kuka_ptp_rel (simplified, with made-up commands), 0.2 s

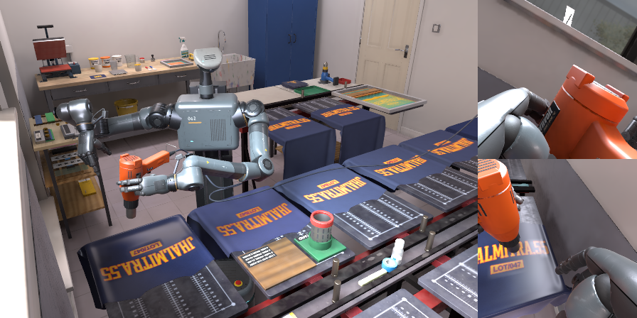R joints -14 75 44 107 -90 100 -154, 395 -404 312, -22 33 -92, 93 -22 -31, 71, tips 17 -13 122, 29 105 124, 6 44 75, -13 40 67. L joints 51 13 -40 89 88 -36 31, 535 -254 295, -47 -84 -28, -81 54 -25, 74, tips 17 -5 124, 28 -100 125, 6 -92 125, -14 -43 56. Torso joints 693. Base. Camera 1681 111 937, -90 2 -44, 3 100 -2

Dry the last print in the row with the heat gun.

R: PTP_REL {A1 -0.02, A2 -0.01, A3 0.04, A4 0.13, A5 0.00, A6 0.01, A7 0.10}
R: GRIP(70.2)
L: PTP_REL {A1 1.50, A2 -0.17, A3 -3.02, A4 -1.37, A5 -0.94, A6 4.55, A7 0.74}
L: GRIP(59.3)
